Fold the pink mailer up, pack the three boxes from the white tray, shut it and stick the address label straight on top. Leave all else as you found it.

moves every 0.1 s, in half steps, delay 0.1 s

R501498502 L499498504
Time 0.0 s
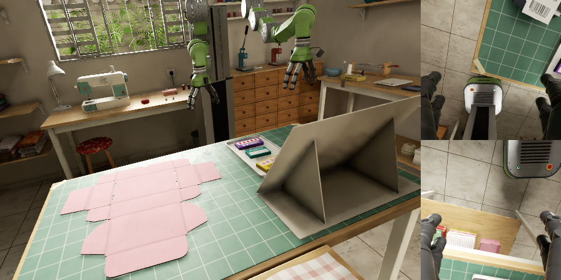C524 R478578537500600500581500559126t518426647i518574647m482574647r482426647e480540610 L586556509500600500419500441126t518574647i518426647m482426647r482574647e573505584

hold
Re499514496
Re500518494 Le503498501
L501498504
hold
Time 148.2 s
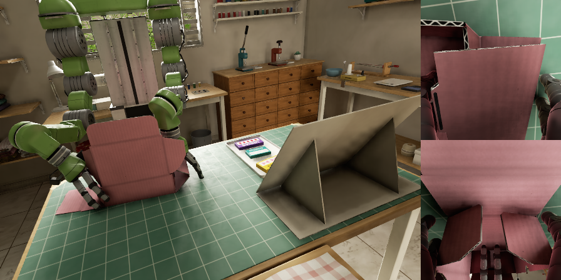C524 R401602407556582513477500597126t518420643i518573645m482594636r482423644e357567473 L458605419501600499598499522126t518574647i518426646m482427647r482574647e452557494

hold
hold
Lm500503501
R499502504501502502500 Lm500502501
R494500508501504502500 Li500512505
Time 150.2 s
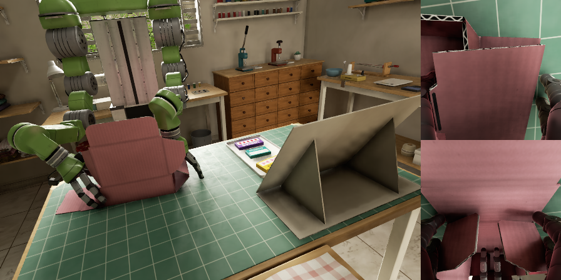C524 R399603408557582512479500598115t518432646i518563646m482582644r482419643e356567475 L458606419501600500598499522126t518574647i518426646m482426646r482574647e452557494

Rt501502500i500497503r500501500 Lm500504502
Ri500496502r500505503 Li500515505
R503512501498502501500
hold
hold
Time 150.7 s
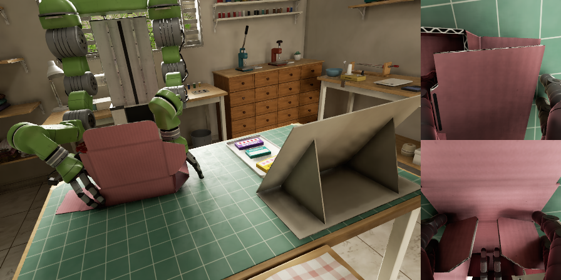C524 R399603408556582513479499598113t519434646i518563648m482578645r482417642e357567474 L458605419501600499597499522126t518574647i518426646m482426647r482574647e452557494

hold
Rt500506501i500500498 Li500501500m500500499
Ri500503497 Lm500500499
Rt500506501i500505497 Li500501500m500501500
Rt500506501i500502498 Lm500502501
Rt500506500i500500499 Lm500502502
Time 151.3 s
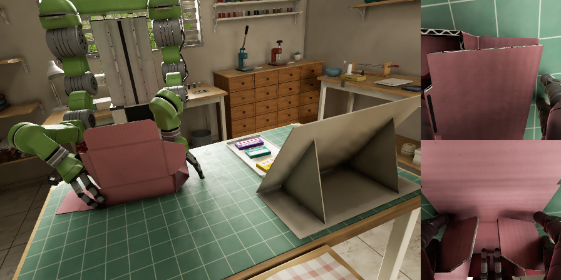C524 R399603407556582512479500598112t518436646i518564646m482578645r482418643e357567475 L458606419501600500598499522126t518574647i518424645m482424645r482574647e452557494

Rt500506500i500498501 Li500503502
hold
R501508502 Li500504503m500504502
Rt500505502i500496503
Rt501509502i500495503 L496526506i500505503m500505502
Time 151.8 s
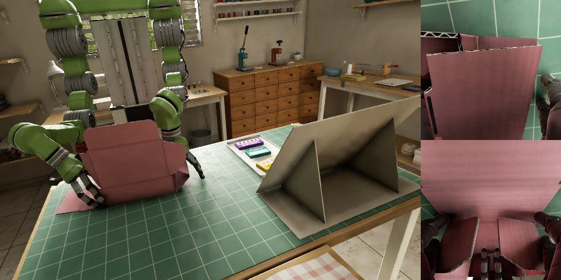C524 R399603407556582512479500598112t518437645i518564645m482578645r482418643e357567475 L458606419502600499598499522126t518574647i518423645m482423645r482574647e452557495

R501510502t501513503 L494514508505500490500i500506503m500505502
R501512502t501514502i500494503 L493500509503502497500
R501514504t501514502i500492503r500502501 L494486508499502509500i500506502m500505502
Rt502512501i500489503r500501500 L500474506496502518500
L506468504493502528500i500500499m500499500
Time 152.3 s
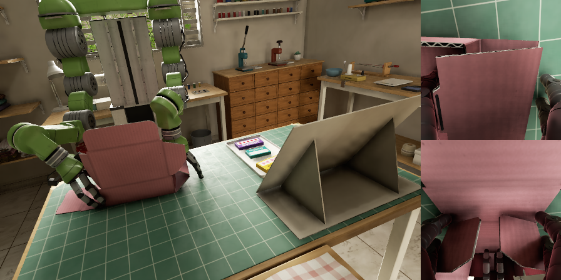C524 R399603407556582511480500598111t518440647i518567646m482578645r482420644e356567475 L457605420497600500598503521126t518574647i518428648m482427647r482574647e452557496

R500516506 L510470503493500532500i500497499
L514474503493500534500m500498499
L516476503494500536500
L518478504492500537500
L524480506492500537500
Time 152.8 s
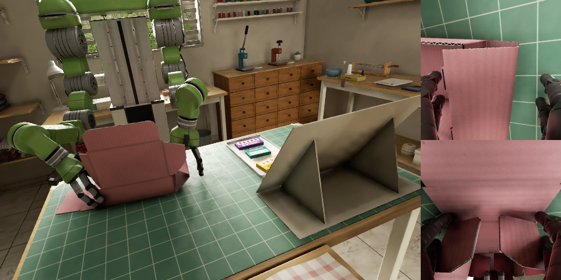C524 R399603407556582512479500598111t519439647i518566647m482578645r482419643e357567475 L459597421468594493592533520126t518574647i518426647m482427647r482574647e458556497

L528484507493500534500
L530486506493500532500
L528488507494500530500
L524492506495500523500
L514496503498500513500
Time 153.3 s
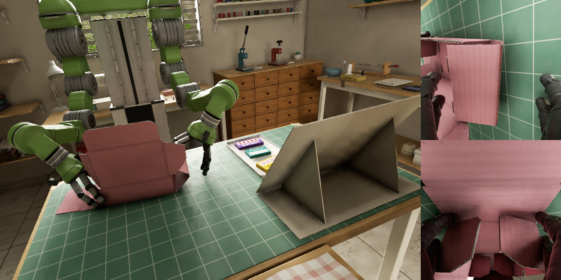C524 R399603407556582512479500598111t519440647i518566647m482578645r482419643e357567475 L465592422442581488579559517126t518574647i518426647m482426647r482574647e467555496

L504498501499500504500
hold
hold
hold
hold
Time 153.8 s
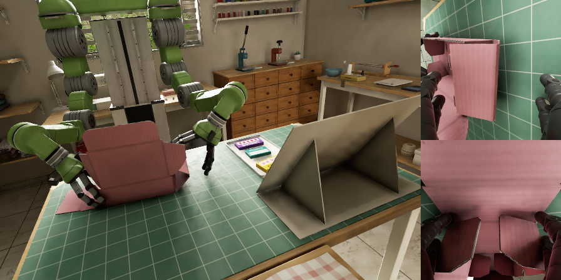C524 R399603407556582512479500598111t519440647i518566647m482578645r482419643e357567475 L467591422436575486574566516126t518574647i518426647m482426647r482574647e468555496

L498500501t500495500i500505500m500506500r500494500
L496502499t500489500i500511500m500511500r500489500
L496502499t500489499i500511499m500512499r500490499
L496500499t500491499i500510499m500511499r500490499
Lt500494500i500510500m500511500r500490500
L496500501t500495500i500512500m500513500r500489500
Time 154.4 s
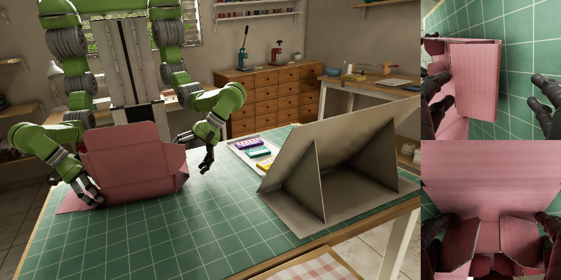C524 R399603407556582512479500598111t519440647i518566647m482578645r482419643e357567475 L467592422436575486574566516103t518560646i518441647m482442646r482560647e468555496

L496500501t500495500i500512500m500513500r500488500
L496500499t500494500i500511499m500512496r500489500
L496502499t500492500i500512493m500513490r500489494
L496502499t500491500i500512488m500513485r500488489
L496500499t500491498i500512486m500511488r500488485
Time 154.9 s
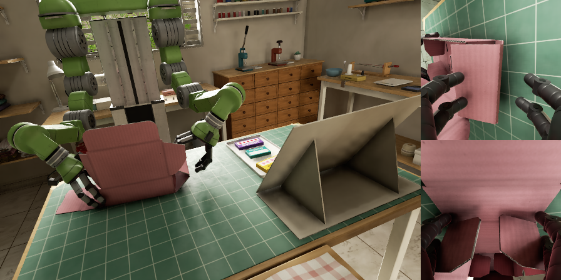C524 R399603407556582512479500598111t519440647i518566647m482578645r482419643e357567475 L466592422436575486574566516074t518550647i518460643m482463640r482542644e468556496

Lt500491494i500510490m500503493r500489489
L496500499t500491490i500503495m500503498r500496494
Lt500490487i500503498m500502500r500497498
L496500499t500489489m500503500r500498499
L494500500t500492499i500508498m500506498r500493498
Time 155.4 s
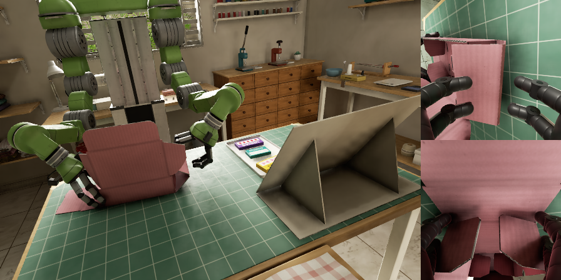C524 R399603407556582512479500598111t519440647i518566647m482578645r482419643e357567475 L465592422436575486574566516047t518534634i518471631m482471631r482530631e467556496

L491504499499500498500t500505505i500501500m500501500r500499500
L487508498501500496500t500502500
L482512498501500496500t500499495r500502501
L478512497501500496500t500495495
L473506495501500496500t500496498
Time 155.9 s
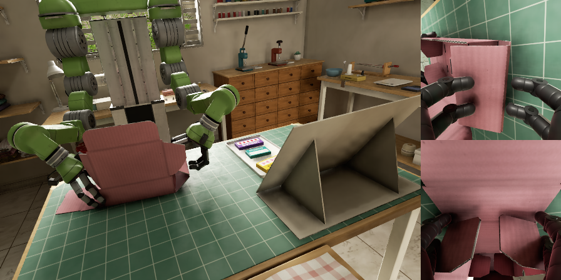C524 R399603407556582512479500598111t519440647i518566647m482578645r482419643e357567475 L462594421438577487575564516042t518531632i518473630m482473630r482528630e466557497

L468500494501500496500t500495498i500508497m500508497r500492497
L466498493501500496500t500499500i500500501m500499500r500500501
L466496493501500496500i500499500r500501500
L470494494501500496500r500504502
L475494496501500496500i500498500
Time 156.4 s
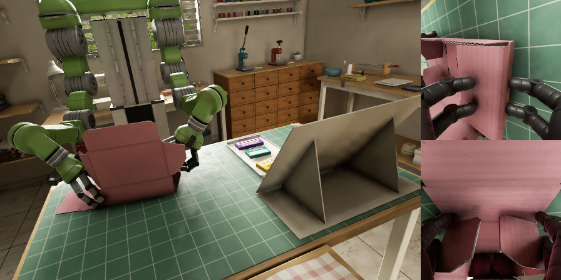C524 R399603407556582512479500598110t519440647i518566647m482578645r482419643e357567475 L454594420441580487578561516037t518527630i518474630m482474630r482526630e462558497

L482496496501500496500r500502501
L486498497501500496500r500501500
L493498498r500500499
hold
Lt500498499
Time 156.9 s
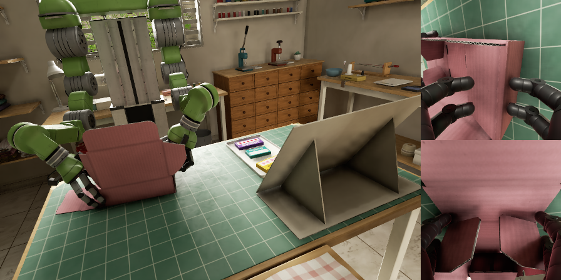C524 R399603407556582512479500598111t519440647i518566647m482578645r482419643e357567475 L450593419444582488580557517040t518529631i518473630m482472630r482528630e460559497

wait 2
Rt499498500i500496500m500509495
Rt499499500m500513493
Rt499501499i500495500m500514492 Lt500498500
Ri500492501m500511493
Rt501503499i500489502m500503498
Rt502505500i500488503m500498501
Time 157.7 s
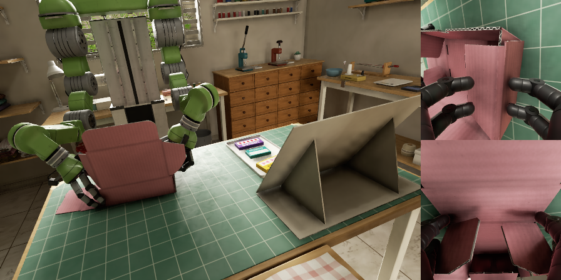C524 R399604407556582512480500598112t517438645i518566645m482593637r482419643e357567475 L450593419444582488580557517039t518528630i518473630m482472630r482528630e460559497

hold
hold
Lt501499500
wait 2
L496504501505500483500
L494508500509500465500
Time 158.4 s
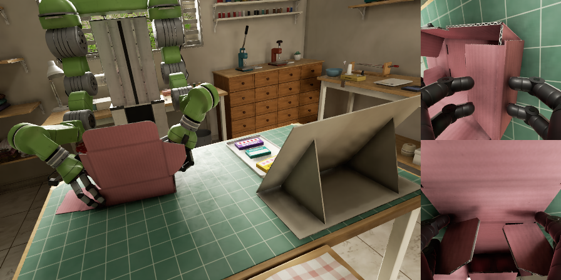C524 R399604407556582512479500598112t518438645i518566645m482592637r482419643e357567475 L450593418444582488580557517039t519528631i518473630m482472630r482528630e460559497

L491510499509500459500
L494512500509500459500
L496514499509500459500
L496516499509500459500
L496520499507498461500t499500500i500500501
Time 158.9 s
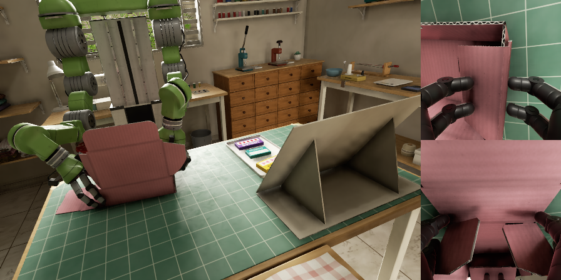C524 R399604407556582512479500598111t518438645i518566645m482592637r482419643e357567475 L450596419475597495595526519038t519527631i518472630m482472630r482528630e454556495

L498528501507498466500m500501500
L501536502506500475500m500501501
L503544503505500483500r500499500
L506552504505500490500i500498506m500500504
L508558506t500497499i500499505m500500504r500497500
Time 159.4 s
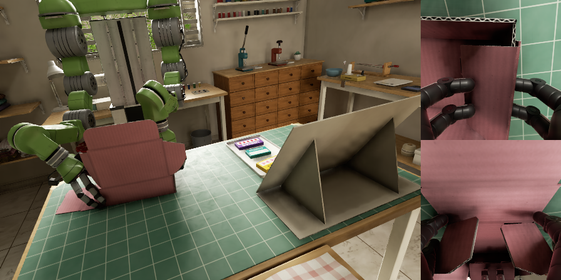C524 R399603408556582513479499598111t518436644i518563646m482591638r482419643e357567474 L449599418500600498598501521039t518529631i518474625m482474626r482530630e449555493

L510556505t500495498i500501505m500502503r500493498
hold
hold
hold
L510536505506498498500m500502506
L510522505505498502500
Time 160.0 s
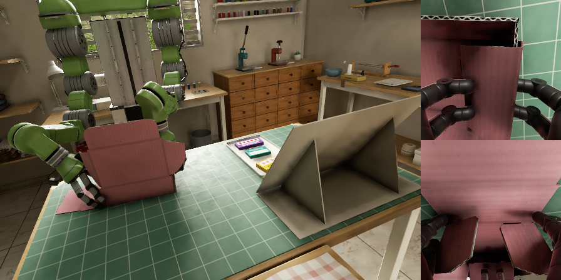C524 R399603408556582513479499598111t518435644i518563646m482591638r482418643e357567474 L449600418500600497598501520039t518529630i518475622m482474623r482530630e449555493

L510510505501500510500
L510500505499500520500t500495499
L508494504497500527500
Rt500505504i500495502 L506490504494500532500i500504500m500505499r500497499
Rt500509505i500492503 L503486503493500534500
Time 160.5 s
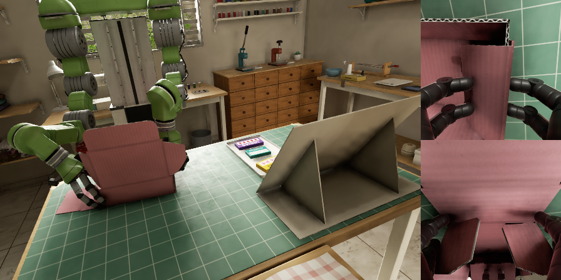C524 R399604407556582512479499598111t518438644i518565646m482591638r482419643e357567474 L449598418488599497597513520038t518526630i518472629m482472630r482526630e452556494

Rt500512505i500490503 L503484503493500534500t500498500i500503499m500503499r500498500
Rt501513503i500489503 L503490501495500521500t500499501i500500501r500500501
Rt502511501i500486503 L500498500m500499502
Rt502504500r500503502
Li500499501
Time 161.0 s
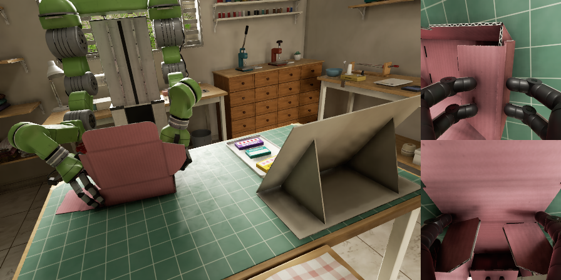C524 R399603407556582510480501598110t518440648i518566646m482592637r482419643e356568475 L450595419463593492591537519033t518525631i518476629m482476629r482525630e456557496

hold
Rt500499498i500493501m500495503 Li500499501m500499500
Rt500496497i500492501m500486508 Lt500500499r500501500
Rt501494497i500490502
Rt501497497i500488502m500486507 Li500499500
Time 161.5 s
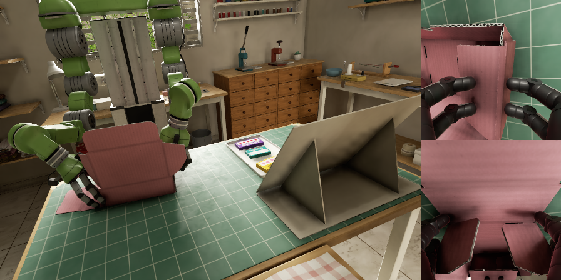C524 R399603407556582512480500598112t518437645i518565646m482587640r482419643e356567475 L450595419464593492591537519035t518526631i518475630m482474630r482526630e456557496

Rt501502499i500487503m500486507
Rt501508501i500488503m500486506 Lt500499500
Rt501515503i500489503
hold
Rt500505504i500496501m500509496
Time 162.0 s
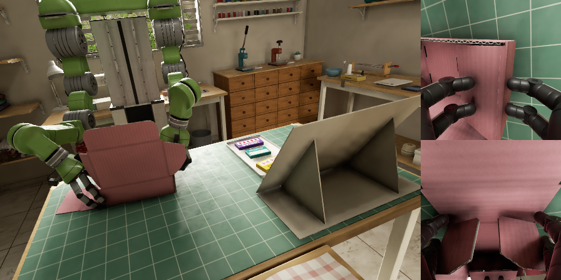C524 R399603407556582512480499598111t519437644i518565646m482577645r482419643e356567474 L450595419464593492591537519036t518526631i518474630m482474630r482526630e456557496

Rt499508505i500493502m500512493
Rt499510505i500490502m500514492
Rt500511504i500487503m500510494
Rt501512502i500486503m500503499
Rt502505500m500494504
